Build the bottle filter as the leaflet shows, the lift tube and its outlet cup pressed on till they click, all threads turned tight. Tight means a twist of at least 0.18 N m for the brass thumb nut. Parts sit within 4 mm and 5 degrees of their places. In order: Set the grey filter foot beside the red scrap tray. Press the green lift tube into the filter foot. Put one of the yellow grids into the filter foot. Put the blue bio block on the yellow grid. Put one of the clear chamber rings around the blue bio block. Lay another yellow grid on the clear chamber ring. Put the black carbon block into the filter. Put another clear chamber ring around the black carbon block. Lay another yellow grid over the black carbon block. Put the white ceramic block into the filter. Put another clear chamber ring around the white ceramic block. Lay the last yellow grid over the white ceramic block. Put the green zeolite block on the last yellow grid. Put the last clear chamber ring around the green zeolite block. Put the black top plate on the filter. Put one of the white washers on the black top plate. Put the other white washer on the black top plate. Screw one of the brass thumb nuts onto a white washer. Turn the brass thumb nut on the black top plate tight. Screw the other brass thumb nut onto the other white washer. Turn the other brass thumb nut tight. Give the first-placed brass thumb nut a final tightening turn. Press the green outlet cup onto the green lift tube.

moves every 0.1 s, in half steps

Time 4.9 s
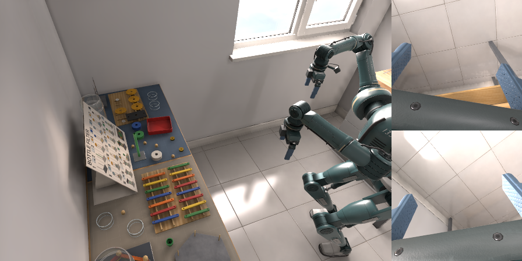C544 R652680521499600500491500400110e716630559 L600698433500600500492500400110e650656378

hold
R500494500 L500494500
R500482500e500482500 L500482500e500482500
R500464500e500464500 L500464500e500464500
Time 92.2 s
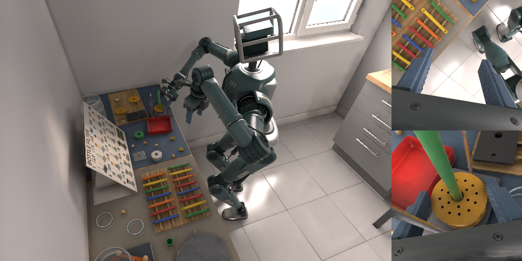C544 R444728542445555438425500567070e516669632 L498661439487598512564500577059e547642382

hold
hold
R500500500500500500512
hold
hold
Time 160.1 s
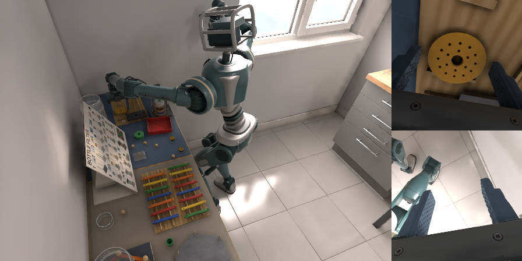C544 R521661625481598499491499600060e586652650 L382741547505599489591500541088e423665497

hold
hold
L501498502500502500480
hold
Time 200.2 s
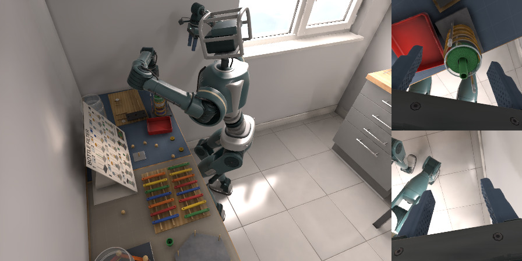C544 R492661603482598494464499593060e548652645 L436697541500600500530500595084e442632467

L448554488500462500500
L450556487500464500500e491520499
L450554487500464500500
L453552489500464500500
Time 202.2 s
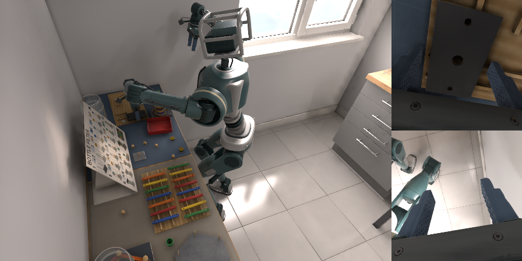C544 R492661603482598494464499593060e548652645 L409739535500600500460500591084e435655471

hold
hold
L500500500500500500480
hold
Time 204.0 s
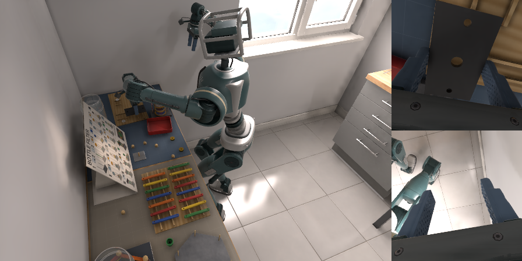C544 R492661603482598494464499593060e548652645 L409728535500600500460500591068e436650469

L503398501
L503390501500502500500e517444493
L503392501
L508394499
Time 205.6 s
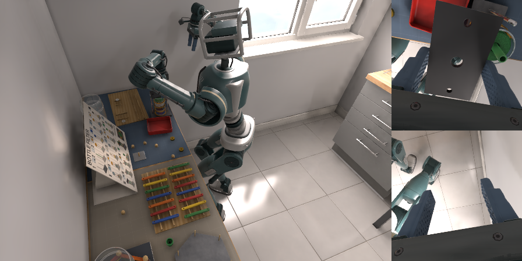C544 R492661603482598494464499593060e548652645 L453694528500600500468500595068e448622456

hold
hold
hold
L497500508
L492500518
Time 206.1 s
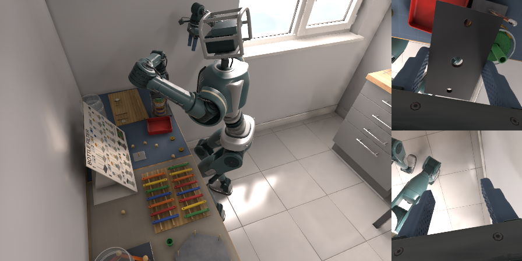C544 R492661603482598494464499593060e548652645 L452694529500600500468500595068e447622456

L483502534
L478504547
L474504555503500501500
L475504553
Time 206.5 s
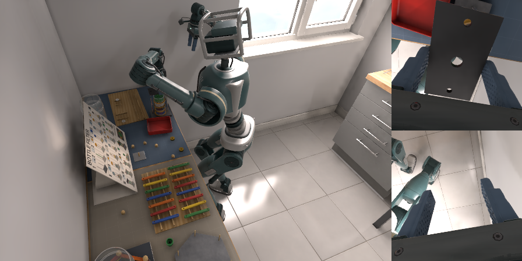C544 R492661603482598494464499593060e548652645 L448695539500600500468500595068e446624465

L483508539
L489510521
L495506509
L499502503
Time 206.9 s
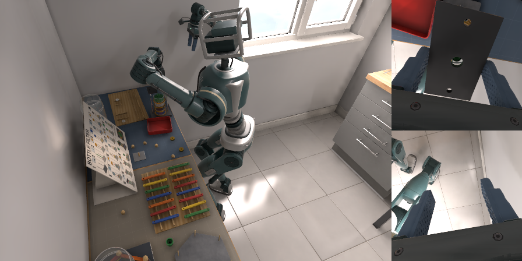C544 R492661603482598494464499593060e548652645 L446696543500600501468499595068e446626470

hold
hold
L499500498499502498500
L501502497
L500506500
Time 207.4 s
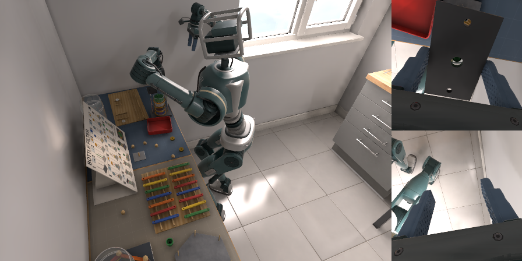C544 R492661603482598494464499593060e548652645 L446696543501600500469500595068e445626470

L500510500
L500514500
L500516500
L500516500
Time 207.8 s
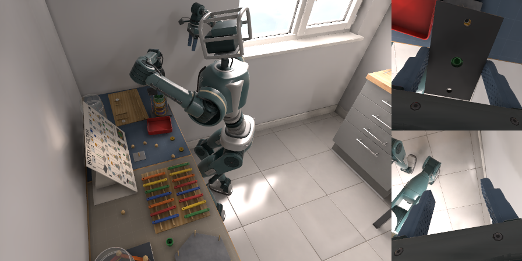C544 R492661603482598494464499593060e548652645 L446699543501600500469500595068e445627470

L500516500
L500516500
L500518500
L500520500
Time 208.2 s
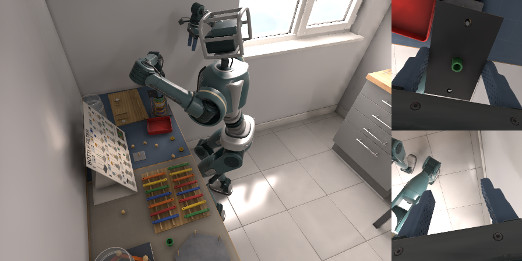C544 R492661603482598494464499593060e548652645 L446703543501600500469500595068e444628471

L500520500
L500518500
L502516499
L500510500
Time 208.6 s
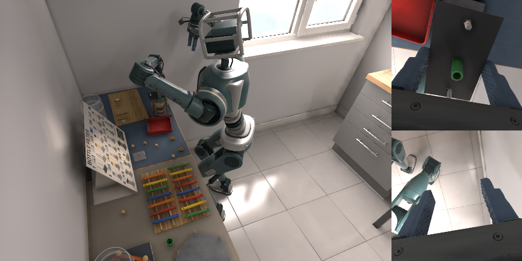C544 R492661603482598494464499593060e548652645 L446707543501600500469500595068e443630471

L500504500
hold
hold
L500500500500500500510
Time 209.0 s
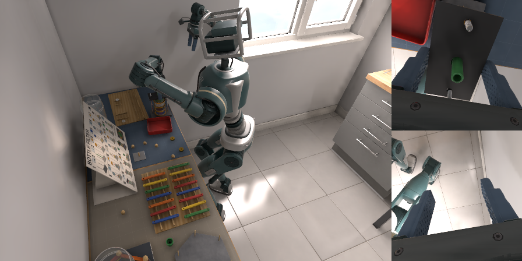C544 R492661603482598494464499593060e548652645 L446707543501600500469500595068e443630472

hold
hold
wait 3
L500486500
L498470501
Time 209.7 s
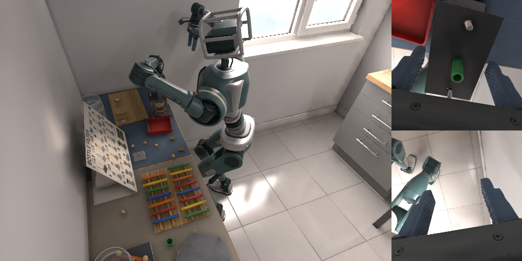C544 R492661603482598494464499593060e548652645 L446706543501600500469500595078e443630471

L496444500500502500500
L488426496500506500460
L466428485500518500460
L446444478500530500460
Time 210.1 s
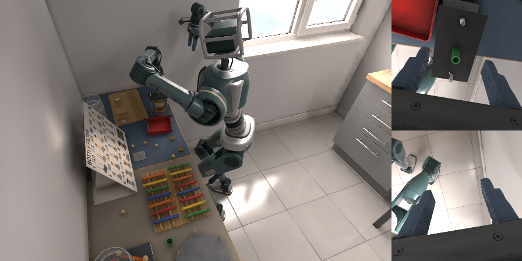C544 R492661603482598494464499593060e548652645 L443693542500600500475500597063e445626468

L432464475500536500467
L430478476500538500500
L430488474500538500500e491514482
L430494474500538500500
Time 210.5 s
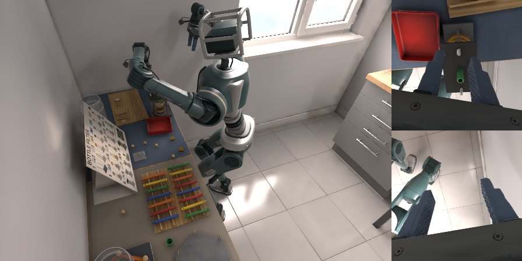C544 R492661603482598494464499593060e548652645 L428687537501600501501499600030e443629463

L430498474500538500500
L430504474500538500500
L432512475501538502500
L434526474501538502500
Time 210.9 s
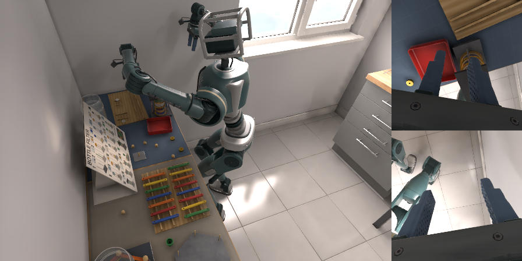C544 R492661603482598494464499593060e548652645 L414688531501600501528499596030e440634461

L435550476500536500500
L437574477500534500500
L450592481501528502500
L462600485501522502500
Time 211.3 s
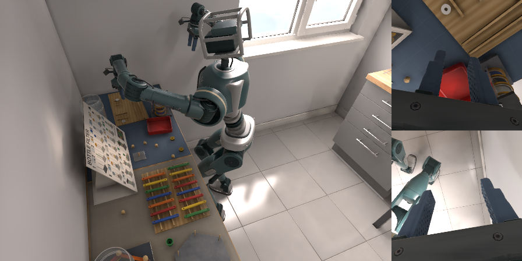C544 R492661603482598494464499593060e548652645 L401702526501600501550499586030e437644461

L469602486500518500500
L470604488500516500500
L470598490501516502500
L476588492501514502500
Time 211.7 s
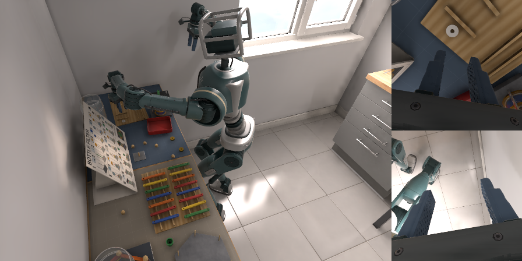C544 R492661603482598494464499593060e548652645 L395723524501600500560499580030e434655462

L485566495
L492542497500504500500e498518507
L497518499e500504504
L500504500
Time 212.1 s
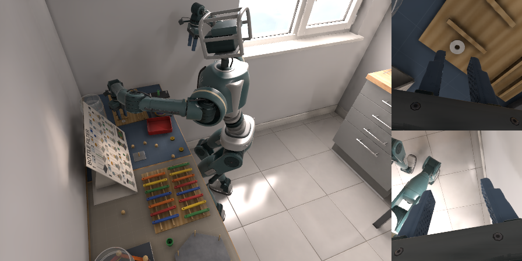C544 R492661603482598494464499593060e548652645 L392734523501600500564499577030e433660463

hold
hold
L500508500500506500506
L500518500501514502500
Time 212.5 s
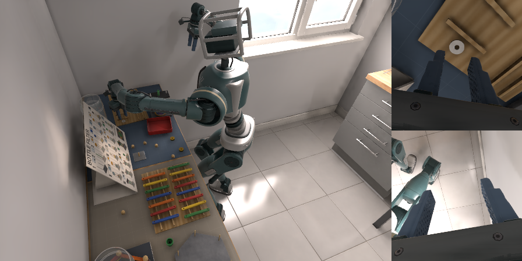C544 R492661603482598494464499593060e548652645 L392734523501600500565499576036e433660463

L498532501501522502500
L497538499500524500500
L497534499500518500500
L500522500
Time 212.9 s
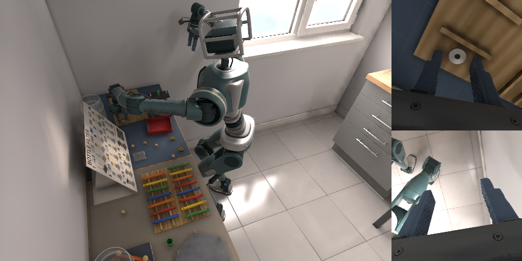C544 R492661603482598494464499593060e548652645 L392741523500600501575499566036e433664464

L500510500
hold
hold
L500500500500500500482
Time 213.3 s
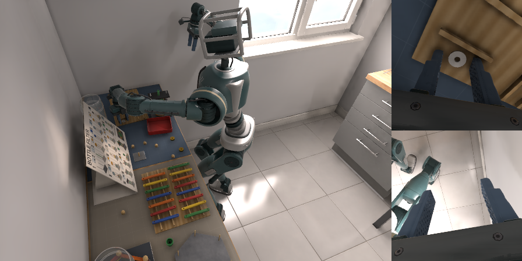C544 R492661603482598494464499593060e548652645 L392742523500600501576500565035e433665464

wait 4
L500500500500500500496
hold
hold
L500488500
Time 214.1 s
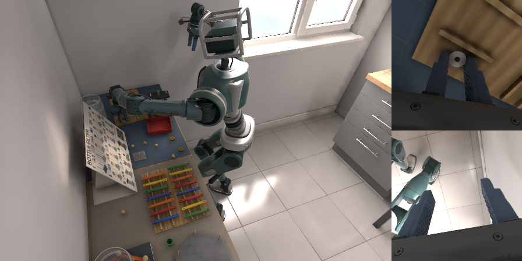C544 R492661603482598494464499593060e548652645 L392742523500600501576500565021e433665464

L503470501
L510442503
L519420505
L527402509
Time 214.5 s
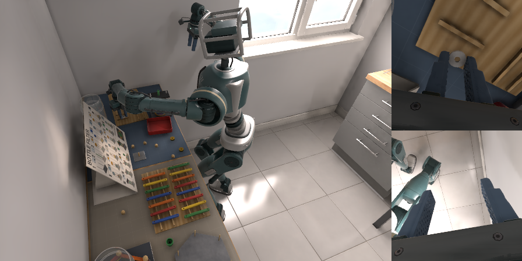C544 R492661603482598494464499593060e548652645 L394731524500600501576500565021e433659462

L532394511499502498500
L535394512
L534392510500502500500e515438494
L534394510500502500500
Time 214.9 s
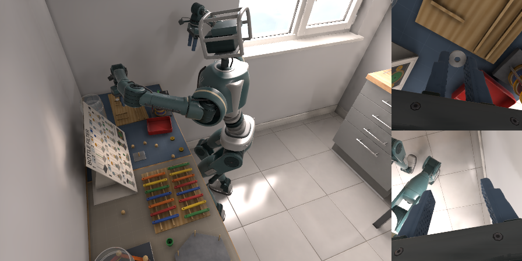C544 R492661603482598494464499593060e548652645 L401709526500600501577500564021e436647460

L539392513
L555404519499504498500
L572422524
L588448528500506500500
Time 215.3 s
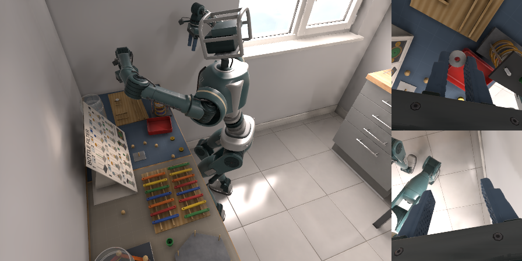C544 R492661603482598494464499593060e548652645 L412689530500600501578500563021e439637460

L600470532500506500500
L606492534500506500500
L608502535499506498500
L608512535499506498500e510478526
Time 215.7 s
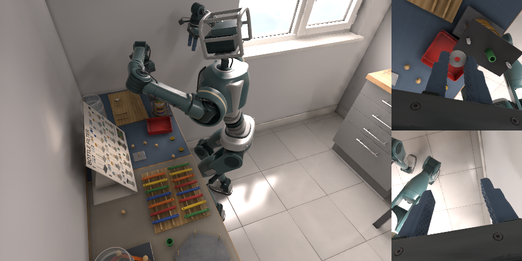C544 R492661603482598494464499593060e548652645 L434685536499600501581500559021e442631462

L606518536500506500500
L594528532500506500500
L579532525
L552532516501502497500
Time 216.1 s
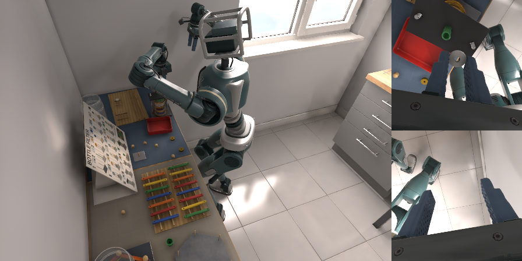C544 R492661603482598494464499593060e548652645 L454691543499600500583501556021e444629469

L527528509
L508518503
hold
L500500500
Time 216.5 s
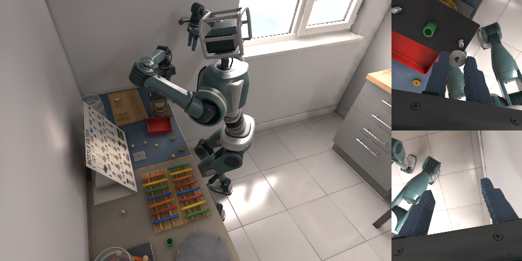C544 R492661603482598494464499593060e548652645 L457694544500600501583500555021e443630471

hold
L500500500
L500508504
L499516509500502500500
L498522511
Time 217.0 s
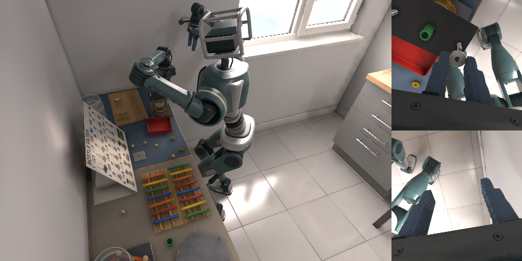C544 R492661603482598494464499593060e548652645 L457697545500600501584499555021e443630472

L497520510
L498516507
L501514502
L500514500
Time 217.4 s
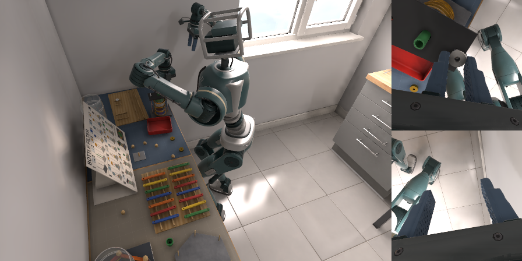C544 R492661603482598494464499593060e548652645 L457700546500600501584500555021e442632474

L500516500
L500518500
L500520500
L500520500
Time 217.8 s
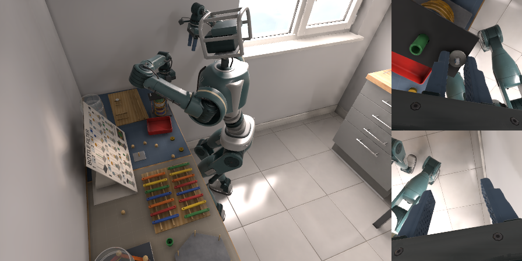C544 R492661603482598494464499593060e548652645 L457704546500600501584500555021e442634474

L500518500
hold
hold
L500500500
hold
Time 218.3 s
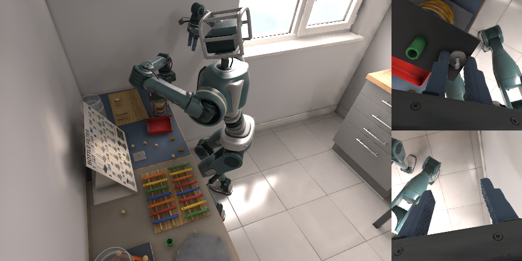C544 R492661603482598494464499593060e548652645 L457706546500600501584499555021e441635475

L500500500500500500512
hold
hold
hold
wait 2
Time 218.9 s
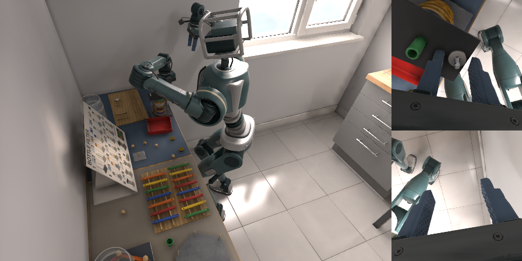C544 R492661603482598494464499593060e548652645 L457706546500600501584499555033e441635475

L500488500
L499470498
L499446486501500502500
L496432467
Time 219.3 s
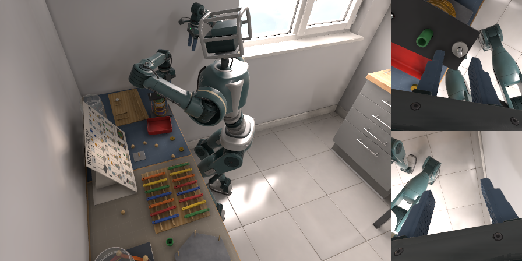C544 R492661603482598494464499593060e548652645 L457698544499600501584500555033e442632473

L490436437503500503500e511468425
L487448413505502502500e511476397
L487456400505502502500
L486456398505502502500
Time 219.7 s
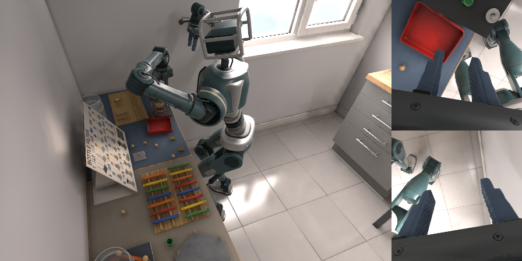C544 R492661603482598494464499593060e548652645 L454687526497600505584500554033e444628453

L487456400503502503500
L487456400503502503500
L487456400503500503500
L486456398503500503500
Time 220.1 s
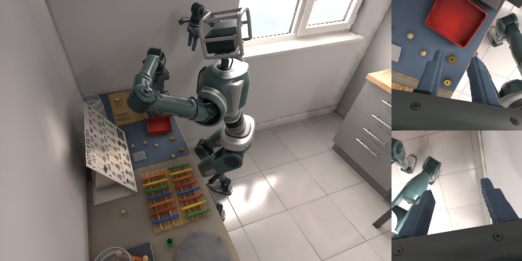C544 R492661603482598494464499593060e548652645 L451678505495599509585500553033e450630429

L486456398503502503500e549528399
L486456398505502502500e553532406
L487456400505502502500
L485458401503502503500
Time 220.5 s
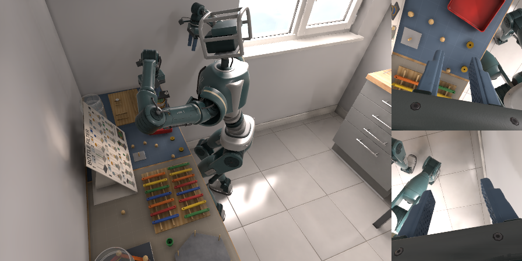C544 R492661603482598494464499593060e548652645 L449669484493599513585499552033e461638409

L485460407503500503500
L488462414503500503500
L491472439
L493482460
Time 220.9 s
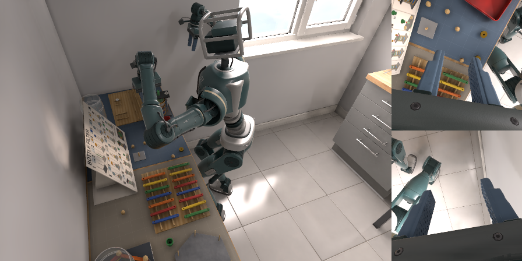C544 R492661603482598494464499593060e548652645 L446662469491598516586500552033e469646399

L495492483
L498498494500500500500
hold
hold
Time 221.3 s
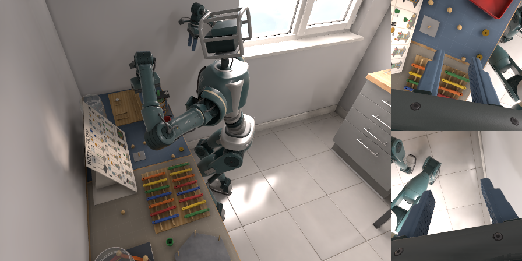C544 R492661603482598494464499593060e548652645 L446661467491598516586500552033e469647398

B500501503
B501502512
B502504524
B504506537
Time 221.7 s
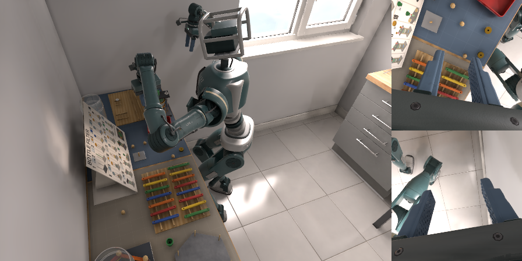C544 R487661600482598493460499592060e543652645 L447661462490598515583500556033e472647395

B505508550
B505510559
B506512568
B507512573
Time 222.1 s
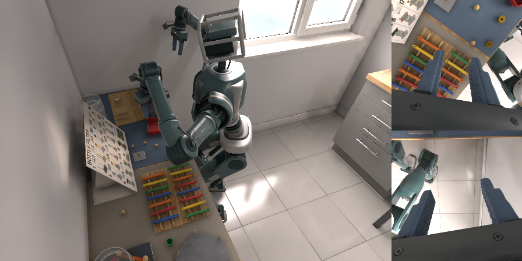C544 R469661585484598490444499583060e518652640 L454661443488598513572500570033e489647382

B507513578
B507513580
B506513578
B506513576
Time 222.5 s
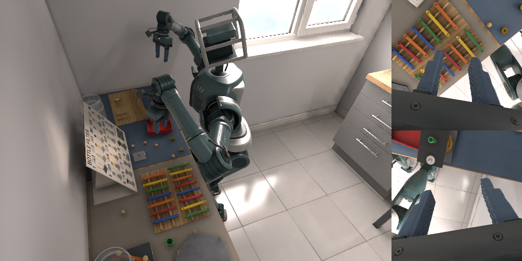C544 R449661562487598487427499568060e484652627 L467661420485598510554500584033e516647370

B506512571
B506510563
B505509554
B504507543
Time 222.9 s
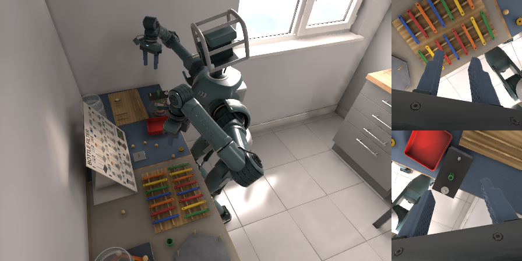C544 R438661542489598484416499554060e460652610 L481661405483598507538500592033e539647364

B503505531
B502503518
hold
hold
